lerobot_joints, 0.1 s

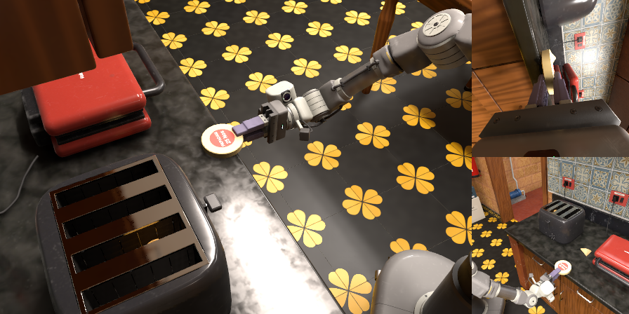R joints 47 114 50 52 50 54 -61, 665 -47 11, 70 72 0, 0 0 100, 17. Torso joints 217. Camera 436 650 758, 21 -63 -75, -95 -32 0
{"j1.pos": 47.5, "j2.pos": 113.9, "j3.pos": 50.0, "j4.pos": 52.1, "j5.pos": 50.2, "j6.pos": 54.3, "j7.pos": -61.5, "grip.pos": 18, "t1.pos": 217.0}

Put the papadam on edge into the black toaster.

{"j1.pos": 48.7, "j2.pos": 112.3, "j3.pos": 50.3, "j4.pos": 55.4, "j5.pos": 50.6, "j6.pos": 52.7, "j7.pos": -62.1, "grip.pos": 15, "t1.pos": 217.0}
